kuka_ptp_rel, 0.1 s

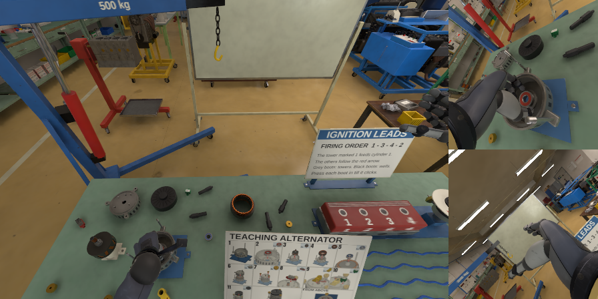R joints -18 31 54 137 71 -37 69, 419 -407 1401, 77 63 6, 60 -76 25, 96, tips 15 -12 123, 21 106 124, 4 106 125, -13 107 122, -28 104 102. L joints -27 12 -15 119 -26 -66 55, 330 231 878, 0 0 -100, -87 -50 0, 30, tips 16 -15 125, 15 -76 126, 6 -44 67, -10 -42 59, -22 -41 53. Torso joints 891. Base. Camera 130 -3 1603, 70 -2 -72, -3 -100 0

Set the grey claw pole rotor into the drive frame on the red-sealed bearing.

L: GRIP(29.4)
L: SET_thumb({thumb_x -0.1, thumb_y -1.2, thumb_z 0.0})
L: SET_middle({middle_x 0.0, middle_y -0.4, middle_z 1.5})
L: SET_ring({ring_x 0.0, ring_y -0.5, ring_z 1.3})
L: SET_little({little_x 0.4, little_y 0.3, little_z 1.6})
